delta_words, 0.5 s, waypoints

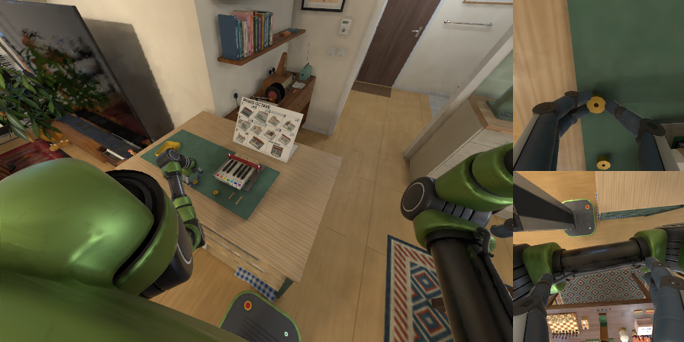R 298 216 22, 0 100 0, 50 0 87, 126, tips 0 -75 146, 12 74 147, -12 74 147. L -337 741 586, 0 100 0, 62 0 78, 17, tips 0 16 145, 12 -17 146, -12 -18 147. Base. Head 30 48. Camera 1663, 0 75 67, 100 0 0

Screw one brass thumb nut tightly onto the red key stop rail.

R right 0 L right 11 up 53 away 12 ccw 1 close 15t500490497i500508497m500510497 B500500500
